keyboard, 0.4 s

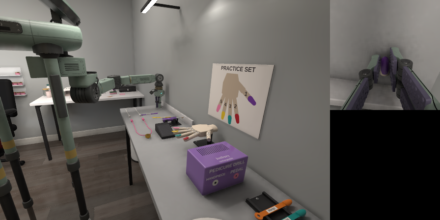R -51 376 1317, 0 100 0, -51 0 86, 15. Base. Camera 397, 0 30 95, 100 -1 0

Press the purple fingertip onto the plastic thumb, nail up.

> r9 x15
